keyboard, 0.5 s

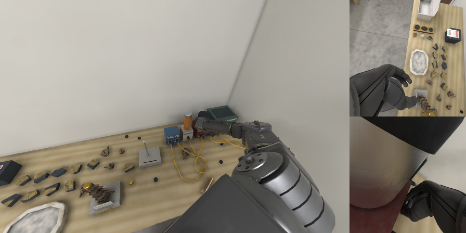R 244 686 541, -5 99 15, 97 1 23, 9, tips 12 29 104, 19 51 106, 4 50 105, -9 36 47, -18 35 43. L -479 345 -42, 19 57 80, 43 -78 45, 30, tips 12 -18 104, 20 -60 105, 5 -61 105, -8 -34 55, -18 -33 50. Base. Head -36 43. Camera 1577, 0 68 73, 100 0 0

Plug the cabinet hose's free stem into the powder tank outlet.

R> z14 thumb -1 -16 2 index 0 11 1 middle 0 12 1 ring 0 -1 2 little 0 0 1
